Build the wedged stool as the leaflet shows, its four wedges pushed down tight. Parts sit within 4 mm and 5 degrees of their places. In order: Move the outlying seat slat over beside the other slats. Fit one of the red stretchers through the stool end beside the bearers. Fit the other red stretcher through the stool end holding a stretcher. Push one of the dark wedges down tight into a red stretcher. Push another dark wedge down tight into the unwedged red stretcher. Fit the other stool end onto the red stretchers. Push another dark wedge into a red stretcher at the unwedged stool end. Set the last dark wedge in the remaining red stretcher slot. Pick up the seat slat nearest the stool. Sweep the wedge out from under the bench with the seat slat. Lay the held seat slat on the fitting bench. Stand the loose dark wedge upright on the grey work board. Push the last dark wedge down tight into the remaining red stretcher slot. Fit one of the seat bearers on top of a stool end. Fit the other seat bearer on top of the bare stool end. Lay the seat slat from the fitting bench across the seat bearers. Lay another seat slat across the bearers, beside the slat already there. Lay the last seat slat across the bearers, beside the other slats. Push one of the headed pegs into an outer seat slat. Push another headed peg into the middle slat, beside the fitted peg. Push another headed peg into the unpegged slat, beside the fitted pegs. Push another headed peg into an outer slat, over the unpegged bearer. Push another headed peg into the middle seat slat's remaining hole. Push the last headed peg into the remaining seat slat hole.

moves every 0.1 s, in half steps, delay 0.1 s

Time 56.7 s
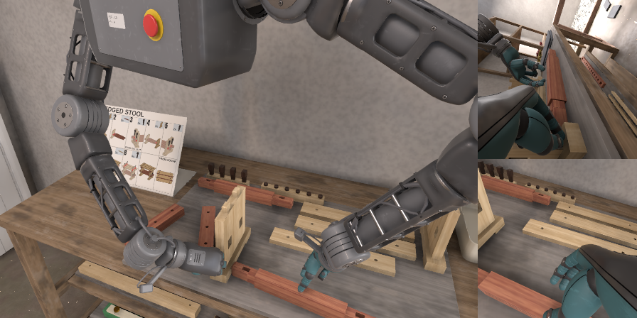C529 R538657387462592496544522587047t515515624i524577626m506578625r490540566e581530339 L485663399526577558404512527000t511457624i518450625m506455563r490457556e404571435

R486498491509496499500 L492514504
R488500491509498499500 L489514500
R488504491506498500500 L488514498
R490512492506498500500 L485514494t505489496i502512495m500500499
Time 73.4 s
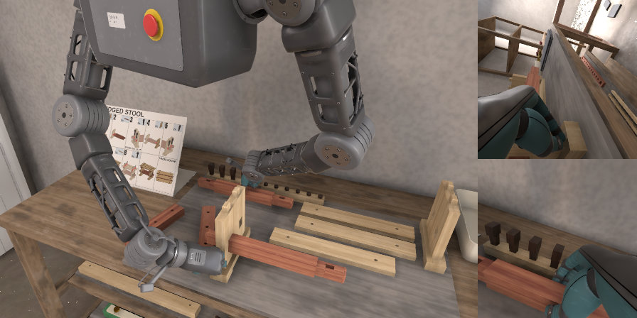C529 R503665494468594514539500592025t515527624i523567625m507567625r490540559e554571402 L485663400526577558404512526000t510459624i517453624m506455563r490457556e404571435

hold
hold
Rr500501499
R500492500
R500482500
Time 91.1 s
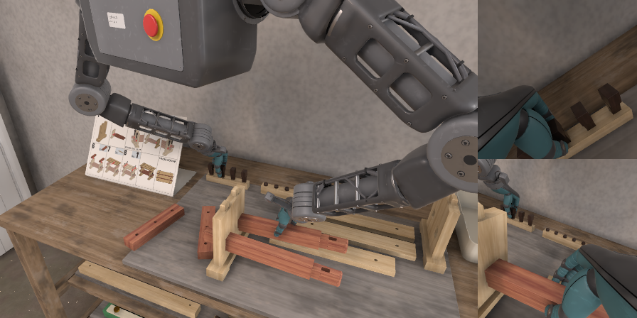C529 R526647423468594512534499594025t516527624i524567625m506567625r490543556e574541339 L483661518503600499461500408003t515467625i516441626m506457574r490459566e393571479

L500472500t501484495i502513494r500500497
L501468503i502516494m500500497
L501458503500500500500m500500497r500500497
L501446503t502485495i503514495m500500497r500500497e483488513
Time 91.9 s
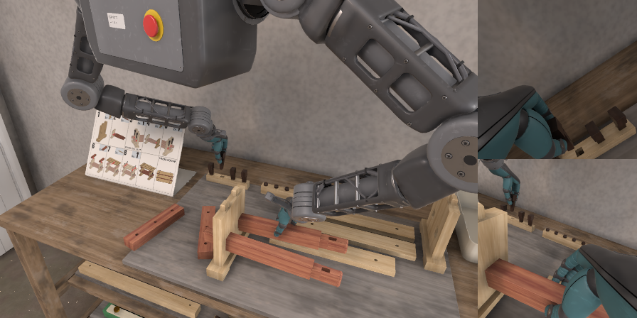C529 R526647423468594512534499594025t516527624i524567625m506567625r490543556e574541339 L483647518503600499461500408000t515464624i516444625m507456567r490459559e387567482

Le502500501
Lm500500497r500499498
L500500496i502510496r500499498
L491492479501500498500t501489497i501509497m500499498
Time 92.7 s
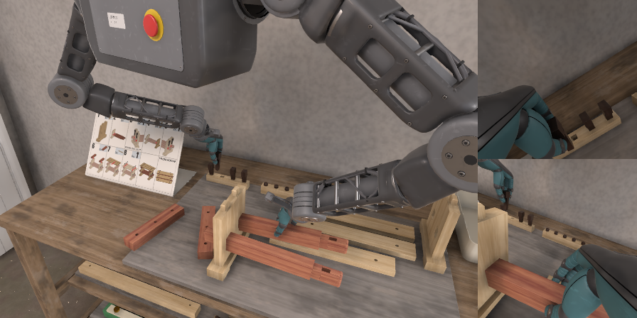C529 R526647423468594512534499594025t515527624i523567625m506567625r490543556e574541339 L477642504507600498462501407000t515464624i516443625m507455563r490457556e378563476

L456466399499498491500e448464455
L455466396499498491500e449460453
L457466397499498491500e455460454
L467470394499498491500t501493498e466464449
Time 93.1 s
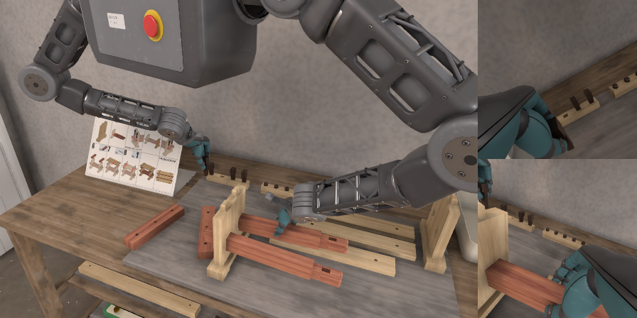C529 R526647423468594512534499594025t515527624i523567625m506567625r490543556e574541339 L468634483513599498464502407000t515464624i516443625m507455563r490457556e367555466

L476474391499498491500e476470444
L491480386499498491500e488482440
L502484386497498490500i501507498
L514490386497498490500
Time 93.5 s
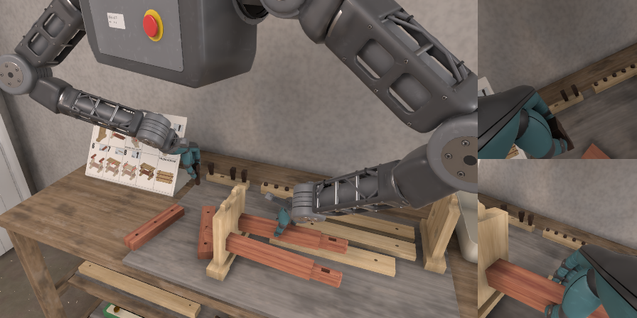C529 R526647423468594512534499594025t515527624i523567625m506567625r490543556e574541339 L466630459520598497465504406000t515464624i516443625m507455563r490457556e364550454

Rt500515496i499491497m501494498 L524494388499498491500
L533498388499498491500
L536500390497498490500
L536502392497498490500
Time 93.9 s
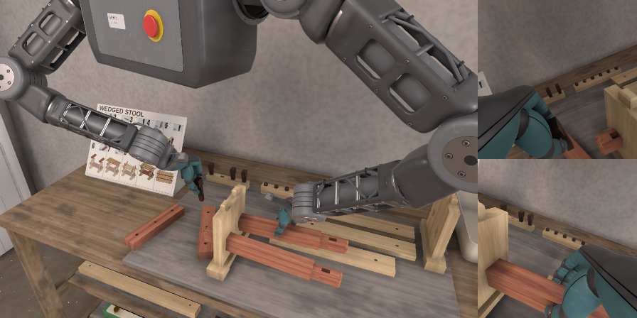C529 R526647423468594512534499594025t515527624i523567625m507567625r490543556e574541339 L472629436526596496467505406000t515464624i516442625m507455563r490457556e369552439

L536502396499498491500
L533504412498498493500
L527510431498500495500
L522520459501500498500
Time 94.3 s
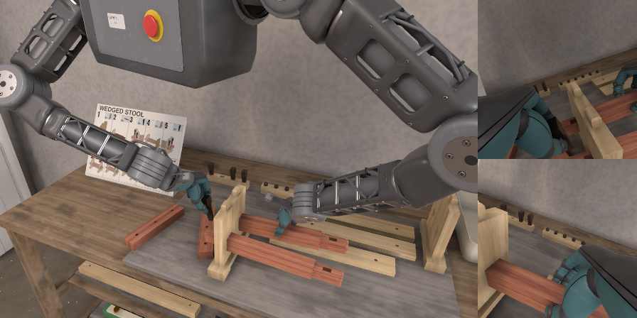C529 R527647423468594512534499594025t515527624i523567625m507567625r490543556e574541339 L479630417531595496469506405000t515464624i516442625m507455563r490457556e378554429

L518528481501500503500
L510520495
hold
hold
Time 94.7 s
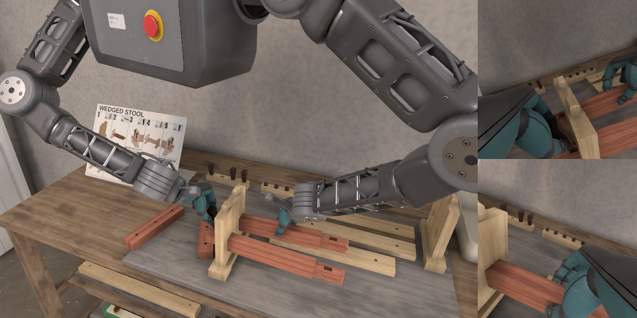C529 R526647423468594512534499594025t515527624i523567625m507567625r490543556e574541339 L482633415530595497469507405000t515464624i516442625m507455563r490457556e381556427

L500500500
Lt502491497i501508497
L503500499499500502500t502486495i502513495
L504502500500500504500e510506502
L505502498t502485494i502514495e512512507
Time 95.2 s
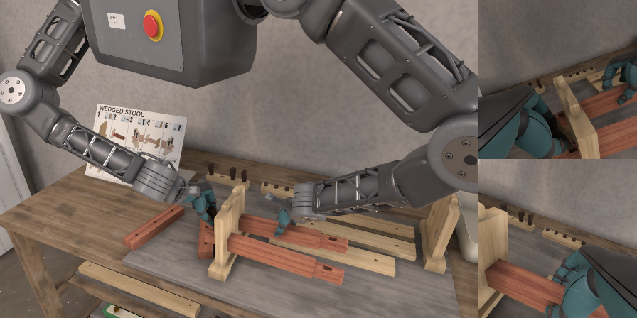C529 R526647423468594512534499594025t515527624i523567625m507567625r490543556e574541339 L482633415529596496469506405000t515463624i516443625m507455563r490457556e382556427

L505502498502502505500t502485495e512514509
L503502499e511512506
L504502500500500504500e511512506
L503502499500500506500
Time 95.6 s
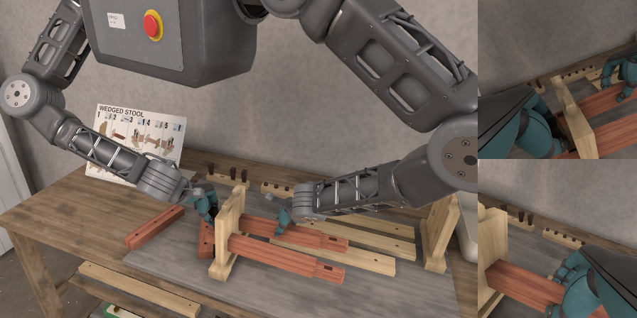C529 R526647423468594512534499594025t515527624i523567625m507567625r490543556e574541339 L483634414526596497468506405000t515463624i516443625m507455563r490457556e384559428

Rt502515496m499494498 L505502498
L503500499501500503500
hold
L501502503
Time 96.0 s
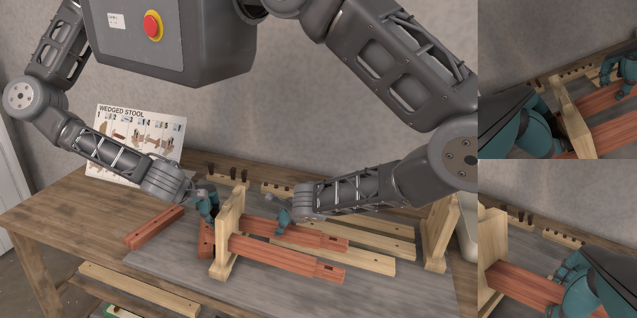C529 R526647423468594512534499594025t515527624i523567625m506567625r490543556e574541339 L483634414524597498468506406000t515463624i516443625m507455563r490457556e385559428

L501506503
L501506503
L501506503
L501506503
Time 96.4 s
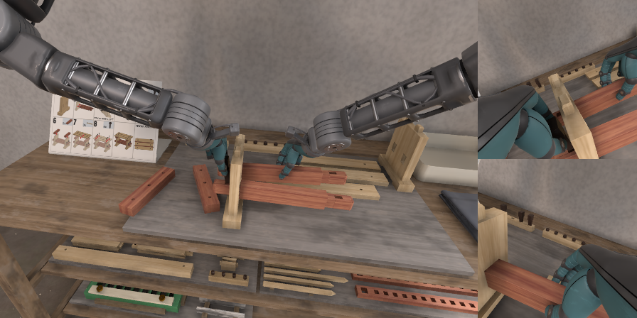C532 R533606409466594503507499600025t515527624i523567625m506567625r490543556e602501342 L494595390523597504495506400000t515463624i516443625m507455563r490457556e396519376

L500506503
L500506503
L500506500
L500506500
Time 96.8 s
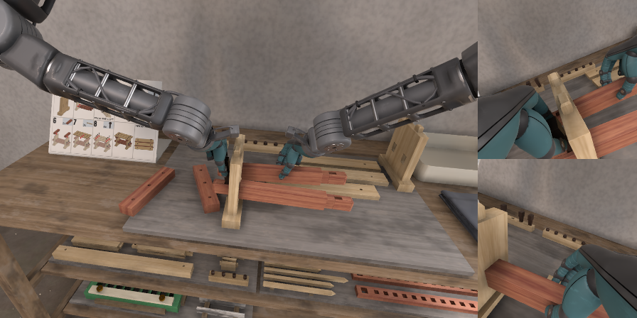C532 R533606409466594503507499600025t515527624i523567625m506567625r490543556e602501342 L494596391523597504495506400000t515463624i516443625m507455563r490457556e397519377

L500508500
L500508500
hold
hold
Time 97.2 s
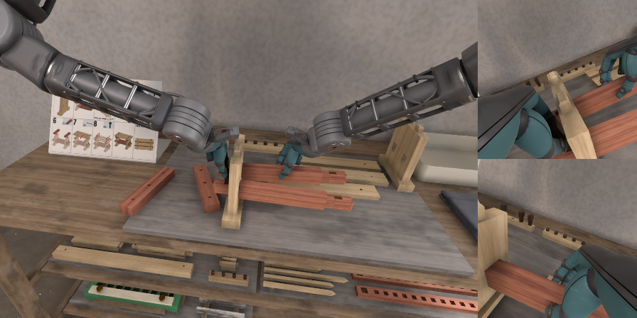C532 R533606409466594503507499600025t515527624i523567625m506567625r490543556e602501342 L494596390523597504495506400000t515463624i516443625m507455563r490457556e397519377

L500510500t501492498i501507498
Lt500501500i500501500
Lt500502500i500498500
Lt500504500i500496500
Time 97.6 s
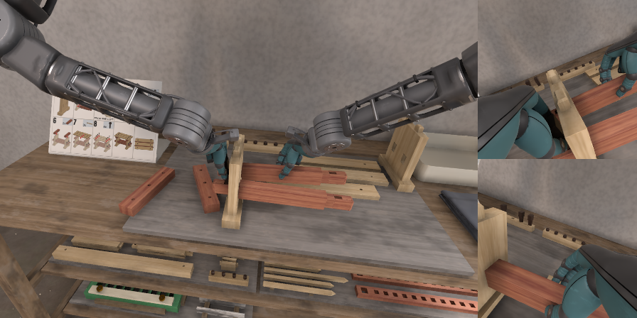C532 R533606409466594503507499600025t515527624i523567625m506567625r490543556e602501342 L494598390523597504495506400001t515465624i516442625m507455563r490457556e397520377

Lt500511500i499489500m500500502r500501502
Lt500514500i499487500m500500504r500502506
Lt500510500i499491500m500501504r500502508
Lm500501507r500502506
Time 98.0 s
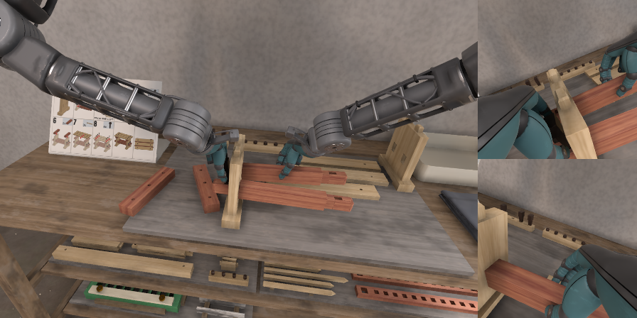C532 R533606409466594503507499600025t515527624i523567625m506567625r490543556e602501342 L494598390523597504495506400020t515477624i515429625m507456567r490459562e397520377

Li500499500m500501507r500501505
hold
L502490501497502500500
L500470503496504499500m499500501
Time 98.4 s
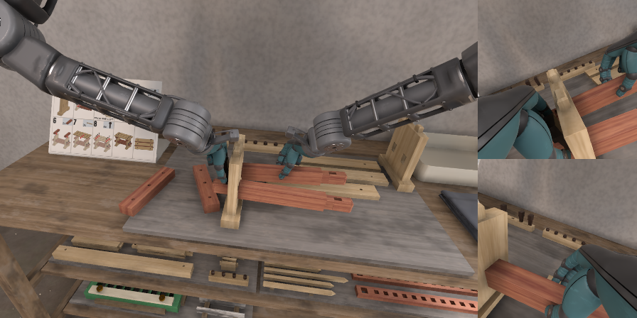C532 R533606409466594503507499600025t515527624i523567625m506567625r490543556e602501342 L494597390523597504494505400020t515478624i515429625m507457573r490460566e397520377

L496456505492504497500
L495452504491506496500m500500501
L496462505492504497500t500495500i500505500
L499474502497502498500
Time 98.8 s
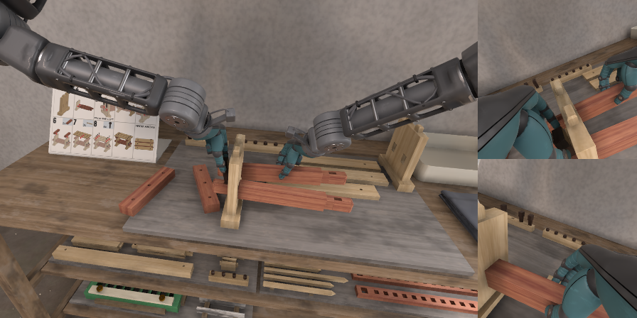C532 R533606410466594503507499600025t515527624i523567625m506567625r490543556e602501342 L493588391525597497491500400019t515477624i515429625m506457574r490460566e391517377

L500484500498502499500
L502486501t500496500i500505500
L500488503i500505500
L500490500t500497500i500505500
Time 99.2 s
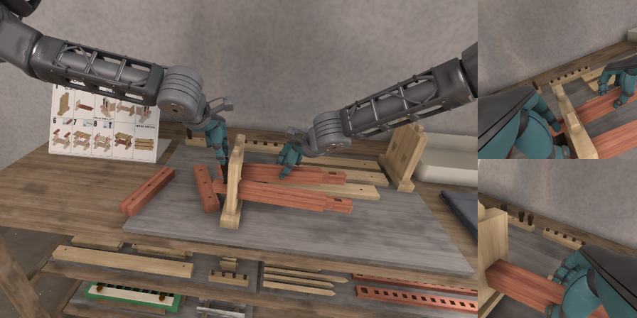C532 R533606409466594503507499600025t515527624i523567625m506567625r490543556e602501342 L493585391526597496490499401010t515472624i515436625m507457574r490460566e390516377

L500492500t500496500i500505500
Li501505500
Lt500496500i501505500
Lt500496500i501505500
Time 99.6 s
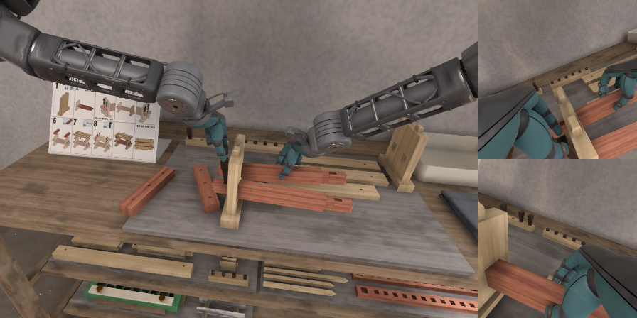C532 R533606409466594503507499600025t515527624i523567625m506567625r490543556e602501342 L493584391526597496490499401003t515468624i516442626m507457574r490460566e390515376

Lt500496500i500505500
Lt500496500i500505500
Lt500496500i501505500
L501504498500502500500t500496500
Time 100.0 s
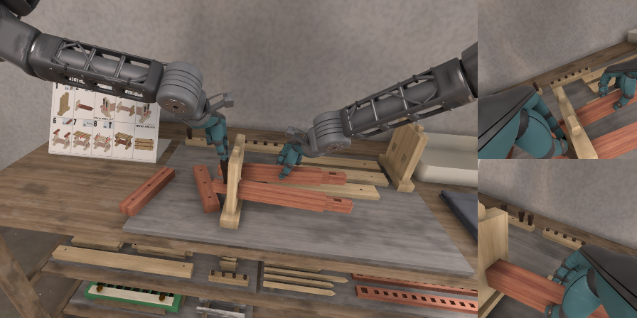C532 R533606409466594503507499600025t515527624i523567625m506567625r490543556e602501342 L493584391526597496490499401000t515462624i517448626m507457574r490460566e390515376

L503510500500504500500t499496500i500502499
L503516500500504500500t500496500
L503524500t500499500i500502500
L502532501502502501500t500494499i500504499m500500499
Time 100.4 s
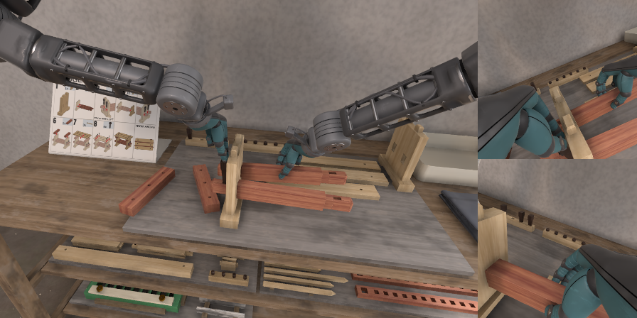C532 R533606409466594503507499600025t515527624i523567625m506567625r490543556e602501342 L494586391526596495488499401000t516461625i517450625m507457574r490460566e390516377

L500536503t501482494i503515494m500500498r500500499
L499536502t503471487i506527486m500500497r500500497
L500536503t503471486i506528485m500500497
L500534503t503473487m500500497r500500497
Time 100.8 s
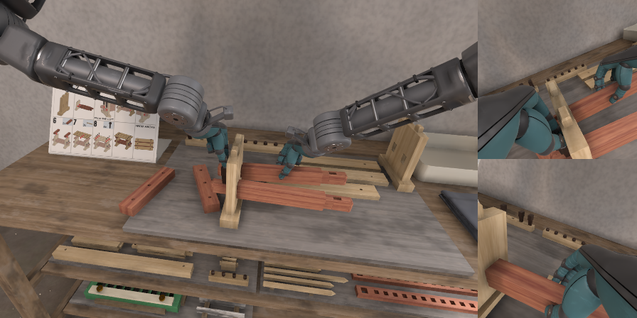C532 R533606409466594503507499600025t515527624i523567625m506567625r490543556e602501342 L494591390525597496487499401000t515458624i517450625m507457571r490460563e392518378

L500532503500500500500t503473486m500500497r500500497
L499528502m500500497
L500524503m500500497r500500497
L500522503m500500497r500499497
